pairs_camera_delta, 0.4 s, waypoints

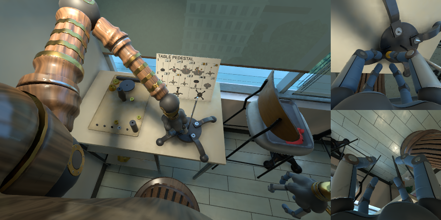R 557 394 659, 0 55 84, -95 -26 17, 80, tips 0 -50 179, 50 0 179, 0 50 179, -50 0 179. L 68 104 812, 18 46 87, 65 -72 25, 38, tips 0 29 179, 29 0 179, 0 -29 179, -28 0 179. Base. Camera 1702, 0 -55 -84

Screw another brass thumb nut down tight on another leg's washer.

R: position x=-1 y=-1 z=+0 rotation rx=+0.0 ry=+0.1 rz=-0.1 grip=-1 thumb thumb_x=+0 thumb_y=+0 thumb_z=+0 index index_x=+0 index_y=+0 index_z=+0 middle middle_x=+0 middle_y=+0 middle_z=+0 ring ring_x=+0 ring_y=+0 ring_z=+0 | L: position x=-29 y=-53 z=-3 rotation rx=-4.0 ry=-10.0 rz=-25.0 grip=-1 thumb thumb_x=+0 thumb_y=+0 thumb_z=+0 index index_x=+1 index_y=+0 index_z=+0 middle middle_x=+0 middle_y=+0 middle_z=+0 ring ring_x=+0 ring_y=+0 ring_z=+0 | base forward=+0 left=+0 turn_left=+0.0
